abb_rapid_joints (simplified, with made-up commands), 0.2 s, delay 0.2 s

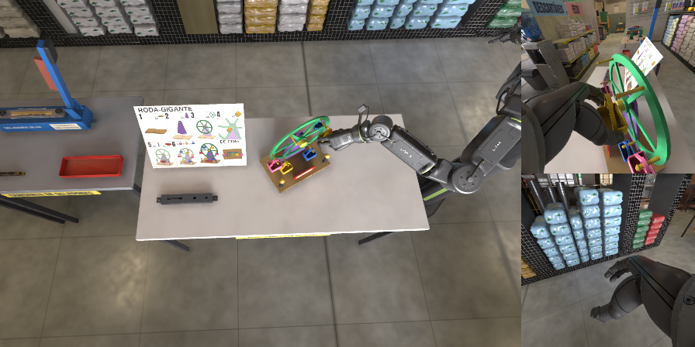R joints -65 27 35 125 4 -39 117, 227 -505 130, 61 12 -78, 5 -99 -10, 56, tips 12 5 104, 20 73 105, 6 74 106, -8 34 55, -18 32 50. L joints -18 63 28 98 37 -59 86, 472 608 287, 55 -15 -82, -27 -96 -1, 47, tips 13 -9 104, 20 -68 105, 5 -68 105, -9 -36 47, -18 -35 43. Torso joints 813. Base. Camera 312 1151 1228, 24 -27 -93, -73 -68 1
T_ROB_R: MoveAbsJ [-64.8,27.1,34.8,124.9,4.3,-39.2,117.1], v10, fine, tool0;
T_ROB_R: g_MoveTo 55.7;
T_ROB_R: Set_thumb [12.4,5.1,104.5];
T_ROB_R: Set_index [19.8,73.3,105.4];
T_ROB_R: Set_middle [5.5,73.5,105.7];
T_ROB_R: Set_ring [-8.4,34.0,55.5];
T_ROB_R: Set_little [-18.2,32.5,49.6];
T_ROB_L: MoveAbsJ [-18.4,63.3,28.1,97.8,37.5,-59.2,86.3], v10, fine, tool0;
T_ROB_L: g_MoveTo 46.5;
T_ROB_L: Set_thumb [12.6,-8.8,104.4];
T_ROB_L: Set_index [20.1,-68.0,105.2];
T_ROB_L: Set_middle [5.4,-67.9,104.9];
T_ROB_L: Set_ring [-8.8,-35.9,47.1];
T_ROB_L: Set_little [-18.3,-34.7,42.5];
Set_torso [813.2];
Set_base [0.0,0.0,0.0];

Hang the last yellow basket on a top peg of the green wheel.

T_ROB_R: g_MoveTo 56.2;
T_ROB_R: Set_thumb [12.6,4.9,104.5];
T_ROB_R: Set_index [19.8,73.4,105.4];
T_ROB_R: Set_middle [5.5,73.7,105.7];
T_ROB_R: Set_ring [-8.5,34.1,55.0];
T_ROB_R: Set_little [-18.0,32.5,49.6];
T_ROB_L: MoveAbsJ [-17.6,63.9,26.7,96.9,38.0,-57.2,84.8], v30, fine, tool0;
T_ROB_L: g_MoveTo 31.7;
T_ROB_L: Set_thumb [12.5,-21.9,103.4];
T_ROB_L: Set_index [19.3,-62.1,104.7];
T_ROB_L: Set_middle [5.3,-61.1,103.3];
T_ROB_L: Set_ring [-9.0,-36.1,47.0];
T_ROB_L: Set_little [-17.7,-34.0,43.2];
